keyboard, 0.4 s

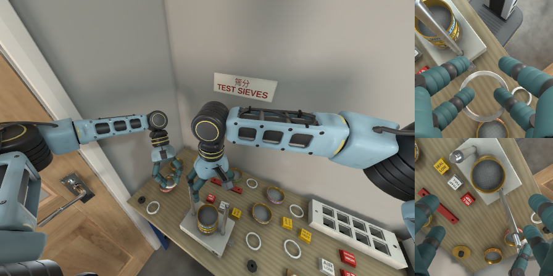R 10 364 238, 0 100 0, -91 0 -42, 86, tips 19 -51 131, 19 51 131, -19 51 131, -19 -51 131. L -137 436 310, 20 85 -49, -93 0 -37, 27, tips 19 22 131, 19 -22 131, -19 -18 130, -19 19 131. Base. Camera 661, 0 61 79, 100 0 0

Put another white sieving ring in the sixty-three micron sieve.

R> d84 r4 w17 q10 L> d14 r57 s9 k2 e16 x1 middle 0 -4 -1 ring 0 2 0
